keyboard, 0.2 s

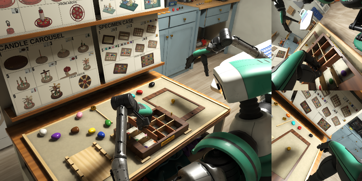R 316 524 1113, -2 100 1, -72 -2 69, 96, tips 15 -12 123, 21 106 124, 4 106 125, -13 107 122, -28 104 102. L 33 632 792, -7 98 20, -74 9 -66, 0, tips 16 -39 125, 25 -53 126, 7 -53 126, -10 -43 56, -22 -42 51. Base. Camera 709, 0 50 87, 100 -1 0

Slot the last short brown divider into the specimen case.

L> f1 s1
